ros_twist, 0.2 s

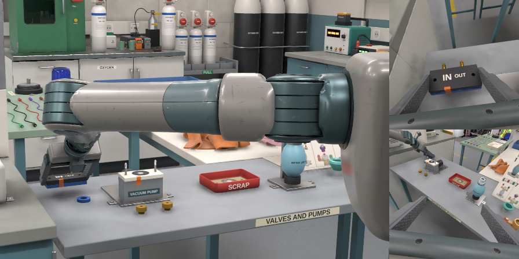R 536 -59 275, 44 74 -51, 85 -53 -3, 128. L 700 763 48, 67 32 -67, 44 -90 0, 109. Base. Camera -1016 413 568, 98 0 -22, 0 -100 2

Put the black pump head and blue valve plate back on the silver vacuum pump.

right_twist: {linear: {x: -0.002, y: -0.001, z: 0.001}, angular: {x: 0.00, y: 0.00, z: 0.00}}
right_gripper: {position: 0.128}
left_twist: {linear: {x: -0.007, y: -0.020, z: 0.219}, angular: {x: 0.00, y: 0.00, z: 0.00}}
left_gripper: {position: 0.099}
cmd_vel: {linear: {x: 0.000, y: 0.000}, angular: {z: 0.00}}
